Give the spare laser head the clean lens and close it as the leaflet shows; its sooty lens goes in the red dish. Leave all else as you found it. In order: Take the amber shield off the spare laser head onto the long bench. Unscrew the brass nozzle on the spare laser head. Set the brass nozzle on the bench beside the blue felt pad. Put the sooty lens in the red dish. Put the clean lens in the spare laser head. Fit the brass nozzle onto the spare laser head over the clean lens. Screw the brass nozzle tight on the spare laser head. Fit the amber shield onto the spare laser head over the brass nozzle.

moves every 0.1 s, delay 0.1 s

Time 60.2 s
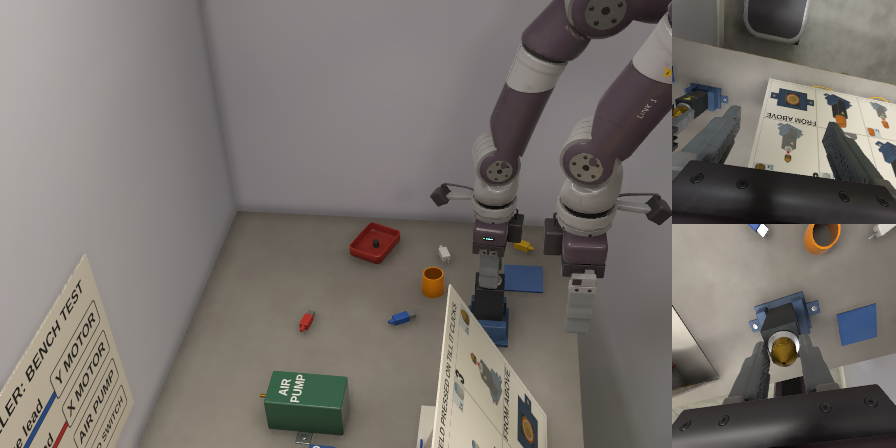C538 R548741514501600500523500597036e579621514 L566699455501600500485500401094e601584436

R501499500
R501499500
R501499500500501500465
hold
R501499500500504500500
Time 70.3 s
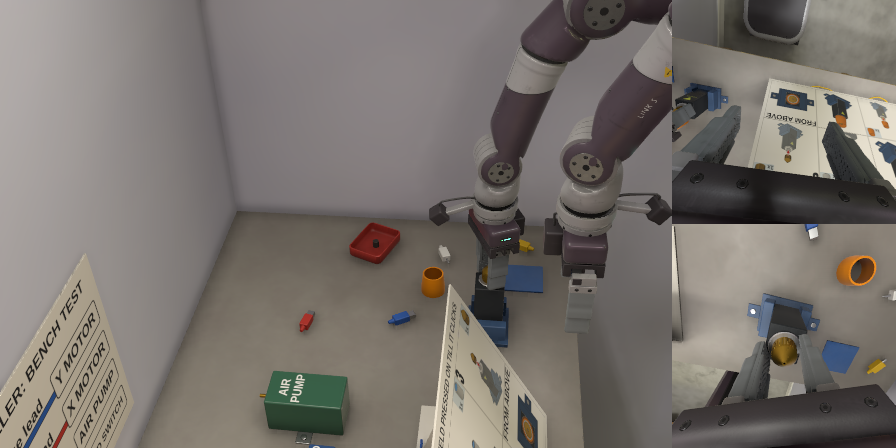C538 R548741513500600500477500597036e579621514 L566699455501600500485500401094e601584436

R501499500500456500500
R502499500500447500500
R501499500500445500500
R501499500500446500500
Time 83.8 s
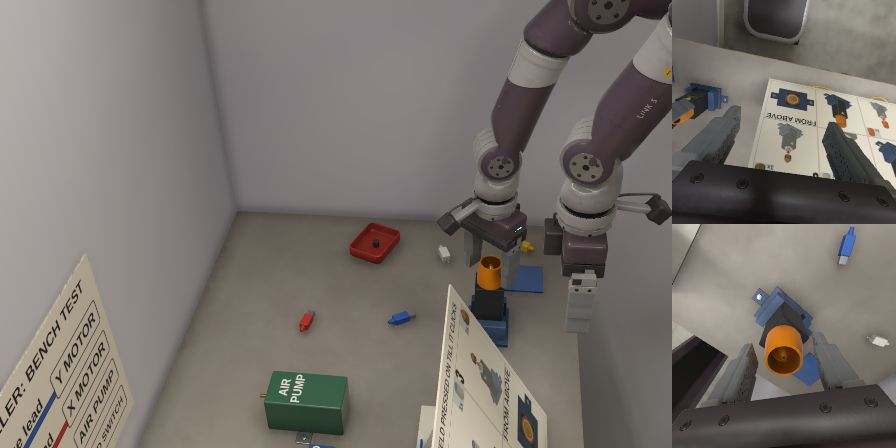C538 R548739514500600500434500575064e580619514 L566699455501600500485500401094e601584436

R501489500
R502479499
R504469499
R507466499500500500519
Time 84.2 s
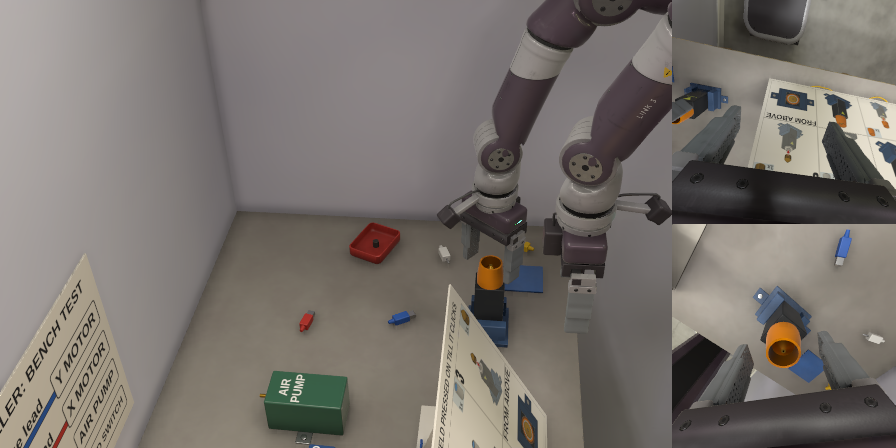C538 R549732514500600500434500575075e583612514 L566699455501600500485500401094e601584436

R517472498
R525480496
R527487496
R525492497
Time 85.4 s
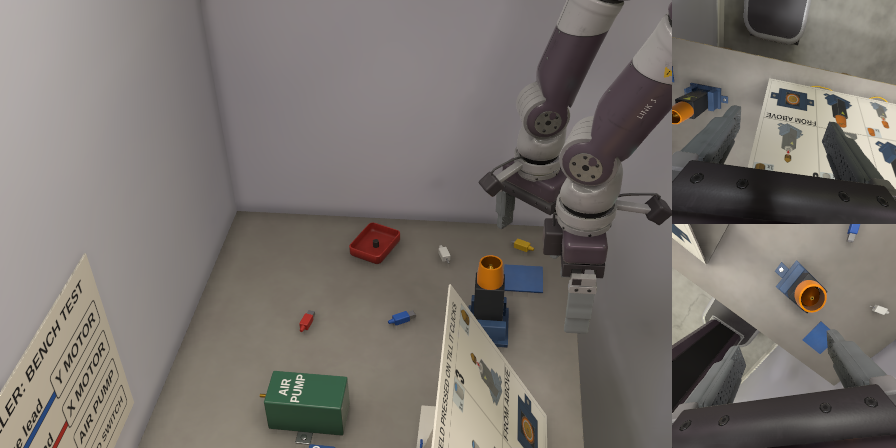C538 R563719511500600500434500575094e594600513 L566699455501600500485500401094e601584436

hold
hold
hold
hold
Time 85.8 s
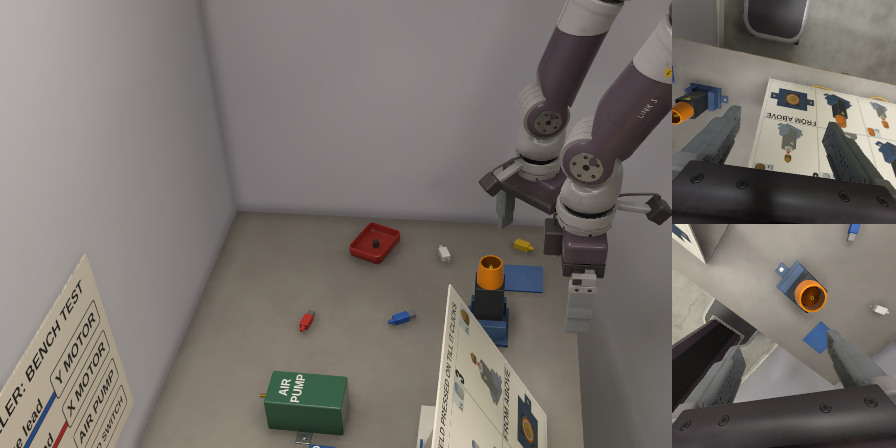C538 R563719511500600500434500575094e594600513 L566699455501600500485500401094e601584436

done
